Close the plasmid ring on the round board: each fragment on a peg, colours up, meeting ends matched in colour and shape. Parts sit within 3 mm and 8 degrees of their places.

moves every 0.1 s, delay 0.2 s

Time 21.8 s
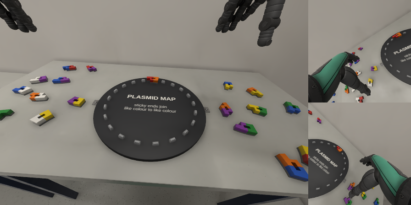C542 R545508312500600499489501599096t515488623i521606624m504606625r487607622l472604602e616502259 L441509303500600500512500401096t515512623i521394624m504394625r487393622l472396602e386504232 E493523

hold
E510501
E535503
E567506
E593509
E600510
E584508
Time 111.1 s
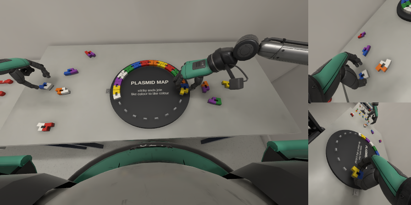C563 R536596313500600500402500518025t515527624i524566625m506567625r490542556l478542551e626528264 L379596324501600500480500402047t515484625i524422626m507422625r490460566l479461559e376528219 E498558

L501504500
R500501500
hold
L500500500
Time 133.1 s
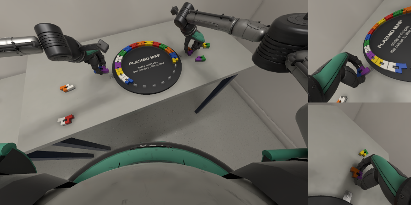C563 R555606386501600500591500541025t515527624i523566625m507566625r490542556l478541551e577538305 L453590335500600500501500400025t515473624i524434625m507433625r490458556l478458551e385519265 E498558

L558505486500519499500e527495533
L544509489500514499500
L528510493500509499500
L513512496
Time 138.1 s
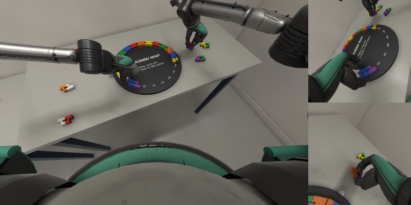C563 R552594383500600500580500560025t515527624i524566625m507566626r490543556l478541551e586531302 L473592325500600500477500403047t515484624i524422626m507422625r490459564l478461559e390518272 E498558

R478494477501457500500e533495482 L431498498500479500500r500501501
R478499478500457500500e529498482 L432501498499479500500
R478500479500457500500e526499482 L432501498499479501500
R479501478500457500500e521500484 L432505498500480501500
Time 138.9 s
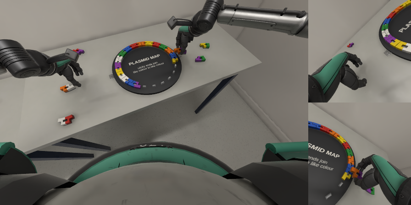C563 R534590364501600500471500596025t515527624i524566625m507566626r490543556l478541551e608527289 L417593324500600500534500406047t515484624i524422626m507422625r490460566l478461560e375529233 E498558

R479499480500457500500 L471512500500491501500
R478500479500457501500 L486510500
R478501479500457501500 L496508500
R478500479499457500500t503522493m499488495 L500504500
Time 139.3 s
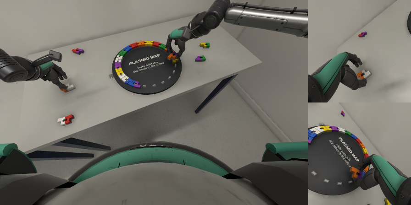C563 R525590355501600501421500561025t515527624i524566625m507566626r490543556l478541551e609528288 L403598324500600500548500412047t515484624i524422626m507422625r490460566l478461560e375530228 E498558

R478500479499456500500e482510514
R477500478500456500500e478509516
R477500478500456500500e474508518
R478501477500457500500e471507519
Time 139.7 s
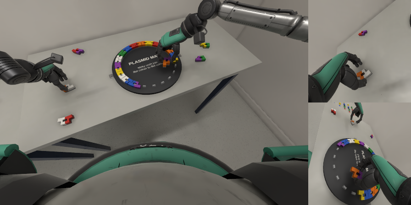C563 R516590346500600501400500504025t515527624i524566626m506566625r490543556l478541551e603533293 L403600324500600500548500412047t515484624i524422626m507422625r490460566l478461560e375530228 E498558

R478500478500457500500
R478500478500457500500
R477500478500456500500
R478500478500456499500e456500516
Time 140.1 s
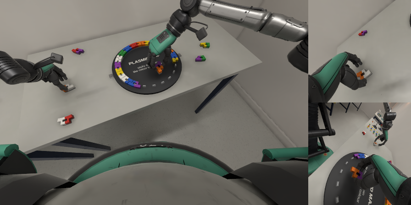C563 R507590337500600500416500445025t515527624i524566626m506566625r490543556l478541551e589535301 L403599324500600500548500412047t515484624i524422626m507422625r490460566l478461560e375530228 E498558

R478500478500457499500e455497513
R479504479500459500500e457499510
R481510480500463500500e459503507
R486513485500472500500e470504503
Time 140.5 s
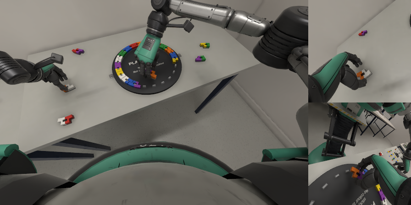C563 R498591328500600500463500407025t515527624i524566626m506566625r490543556l478541551e572535306 L403600324500600500548500412047t515484624i524422626m507422625r490460566l478461560e375530228 E498558

R491512491500482500500
R496511496500491499500
R499509498
R500507500501500500500
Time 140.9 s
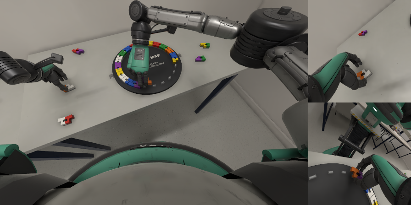C563 R494596324500600499492499400025t515527624i524566626m506566625r490543556l478541551e562537307 L403600324500600500548500412047t515484624i524422626m507422625r490460566l478461560e375530228 E498558

R500505500
hold
hold
hold
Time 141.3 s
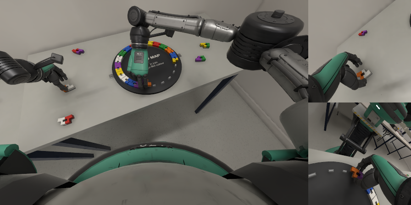C563 R494598323500600500492500400025t515527624i524566626m506566625r490543556l478541551e562538307 L403600324500600500548500412047t515484624i524422626m507422625r490460566l478461560e375530228 E498558

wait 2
R500500499500499500500 L499500499500499500500
R499500498500497500500 L498500497500498500500
R498500497500495500500 L497500496500498500500
R499501498 L497501496
L499503498500499500500
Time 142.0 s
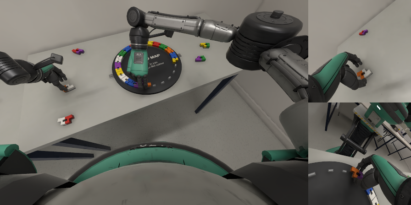C563 R493598323500600500496500400025t515527624i524566626m506566625r490543556l478541551e561538307 L402600323500600500549500413047t515484624i524422626m507422625r490460566l478461560e375531227 E498558

R500502500t501522493 L500504500
R500503500 L500504500t500499500i500502500m500501500
R500505500 L500505500t500497500
R500505500 L500505499t500500501i500501500
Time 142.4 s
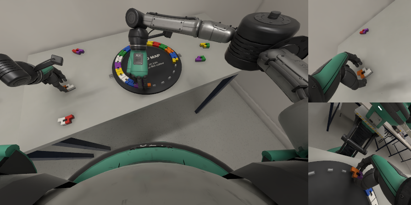C563 R493599323500600500497500400024t515527624i524566625m506566625r490543556l478541551e560539307 L402601323500600500550500413047t515484624i524422626m507422625r490460566l478461560e375531227 E498558

R500505500 L500505500t500497500i500502500m500502500
R500504500 L500504500t500490499i499506499m499505499r500499498l500500498
R500504500 L500504500t500499500i500501500m499500500r500499500l501500500
R499504499 L500504500m500500501r500500501
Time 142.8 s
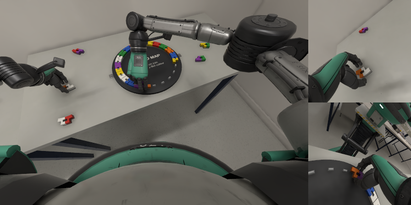C563 R493601323500600500497500400024t515527624i524566625m506566625r490543556l478541551e560540307 L402603323500600500550500414041t515481624i524425625m507425625r490460566l478461559e375530228 E498558

R499505499 L500505500m500498501l500500501
R500505499 L501505500t500502500
R500505499
R500505499
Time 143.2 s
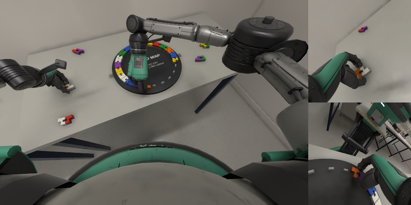C563 R493603323500600500497500400024t515527624i524566625m506566625r490543556l478541551e560541306 L402605323500600500550500413042t515482624i524425626m506424626r490460566l479461560e375530229 E498558

hold
R500500500
hold
hold
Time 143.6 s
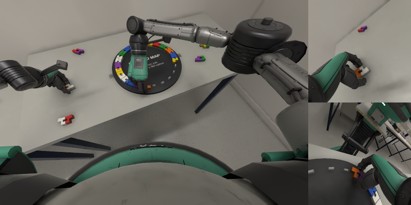C563 R493603323500600500497500400024t515526624i524566625m506565625r490543556l478541551e559541307 L402606323500600500550500413042t515482624i524425626m506424626r490460566l478461560e375530229 E498558

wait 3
R500500499t501520495i499491498m499491497 Lt500498500i500502500m500502500
Rt500508498i500496499m500496499 Lt500493500i500508500m500508500
Rt500499500i500501500m500501500 Lt500488500i500513500m500513500
R500500500 Lt500488500i500513500m500513500
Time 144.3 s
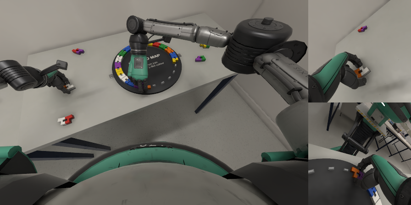C563 R493603322500600500497500400025t515526624i524566625m506566625r490543556l478541551e560541306 L402606323500600500550500413041t515481624i524426626m506425626r490460566l478461560e375530229 E498558

Rt500499500i500502500m500502500 Lt500494500i500506499m500506499
Rt500499500i500503500m500502500 Lt501495498i499503498m500502498r500500499
Rt500496500i500505500m500505500 Lt502485495i498506497m500505496r500500497l501500498
Rt500494500i500506500m500506500r500498503l501498502 Lt502476493i498510497m500509496
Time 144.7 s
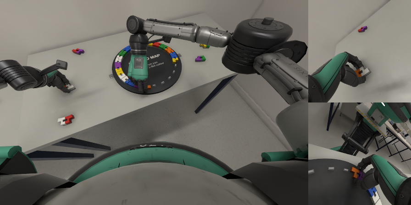C563 R493603323500600500497500400029t515524624i524568625m506567625r490543556l478541551e560541307 L402605323500600500550500413027t515476625i524435626m506434626r490460566l478461560e375530229 E498558

Rt500496500r500498506l500498505 Lt502476493m500510496r500500497l501500497
Rm500503500r500499505l500499504 Li499512497m499511496r500500497
Rr500500503l500499503 Lr500500497l501500497
Rr500500502l501500502 L500500500r500500497
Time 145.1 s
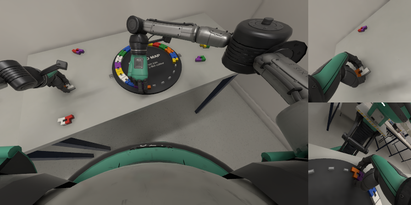C563 R493603322500600500497500400040t514519624i524574625m506573625r490541560l478539554e560541306 L402606323500600500550500414025t515474624i524434626m507434625r490460563l479461557e375530229 E498558

Rr500500502 Lr500500497l500500498
Rr500500502l501500502 Ll500500498
Rr500500502l500500502 Lr500499497l500500498
Rr500500502
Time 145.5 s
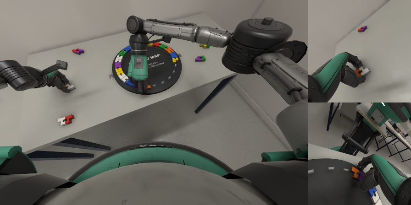C563 R493603323500600500497500400040t514519624i524574625m506574625r490541563l479539557e560541306 L402606323500600500550500413025t515474624i524434626m506434625r491460559l479461554e375530229 E498558

R500498500t501498500i500503500m500503500r500500502l500500502 L500498500l500499498
R500488500t501497500i500504500m500504500 L500488500
R501477500 L502477500r499499499
R507472505499506500500t500498500 L513472500500501500500
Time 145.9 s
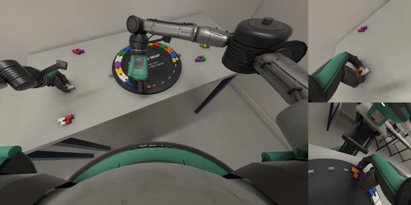C563 R493602322500600500497500400044t515517624i524576625m506576625r490541565l479539559e560540306 L402604323500600500550500414025t515474624i524434626m506434625r491459557l479460552e375530228 E498558

R515474512499515500500 L527473500500502500500
R527481523500526500500e535491498 L548476502500504500500r500498499l500499499
R536489530500535500500e544494494 L566480503499505500500
R541495535500540500500e547497490 L575488505499506500500
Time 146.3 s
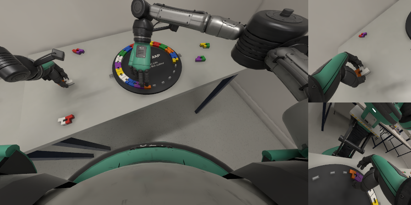C563 R499591328500600500478500403047t515516624i524578625m506578625r490541566l479539560e568536307 L413593323500600500548500412025t515474624i524434626m506434625r490458557l478459551e376529232 E498558

R542498535499541501500e546499487 L576495505500506500500
R542500535500540501500 L575500502500506500500
R541500534500540500500 L575500500500505500500
R541499534500541500500 L575499499500505500500e543490569
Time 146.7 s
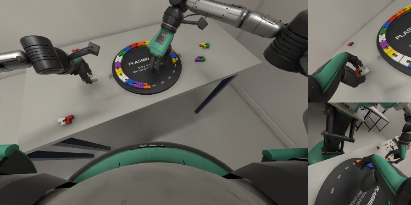C563 R515590341500600500428500431047t515516624i524578625m506578625r490541566l479539560e587536302 L443590324500600500540500408025t515474624i524434626m506434625r490457556l478459551e381522258 E498558

R541499534500541500500 L576499500500506500500e550492564
R541499534500540500500 L576499500500506500500e556496557
R541499534500540500500 L576501501500506500500e561500550
R541500534501541500500 L572504501500506500500e563504541
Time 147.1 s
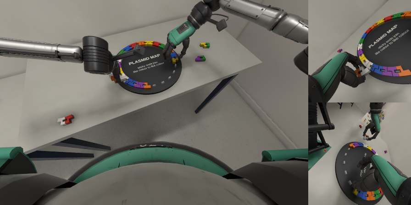C563 R532590356500600499402500482047t515516624i524578625m506578625r490541566l479539560e600535295 L474590324500600500533500406025t515474624i524434626m506434625r490457556l478459551e401519285 E498558

R541500534501541500500 L566507501500506500500e559508531
R540499534501541500500 L550509500500504499500e544509519
R540499534500540500500 L532511500501503499500e531508511
R540500534500540500500 L514511500
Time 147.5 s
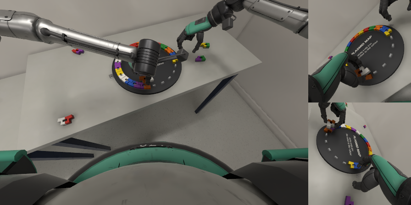C563 R549591370500600499408500539047t515516624i524578625m506578625r490541566l479539560e608533289 L501593324499600499527500404025t515474624i524434626m506434625r490457556l478459551e425522299 E498558

R540503534500541500500 L504510500
R540506535501541499500e499491501 L500506501
R539511535501540499500e493492506 L499504500
R538512533500539499500 L499502500
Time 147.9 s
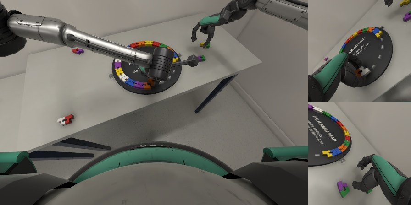C563 R566592384499600499445500584047t515516624i524578625m506578625r490541566l479539560e610531287 L505597325500600500525500403025t515474624i524434626m506434625r490457556l478459551e429524300 E498558

R535513530500536500500
R526513524500527499500
R516514515500517499500 Lm500510497
R506511507501508499500
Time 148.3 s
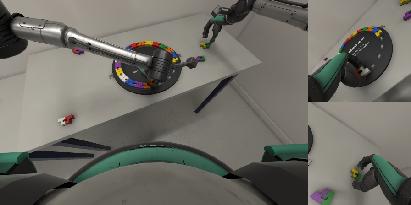C563 R580597396499600499491501600047t515516624i524578625m506578625r490541566l479539560e604531292 L505598325500600500525500403025t515474624i524434626m506434625r490457556l478459551e429524300 E498558

R501508502501503499500
R500504500
hold
hold
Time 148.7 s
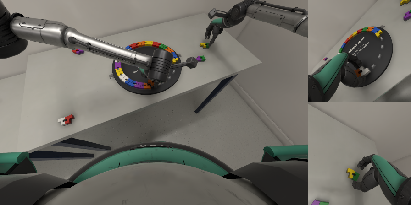C563 R582601398500600500499500600047t515516624i524578625m506578625r490541566l479539560e602532294 L505598325500600500525500403025t515474624i524434626m506434626r490457556l478459551e429524300 E498558

hold
R498501500
R497502500500499500500 L500501499500498500500
R496504500
R498504500500499500500 L500503500500498500500
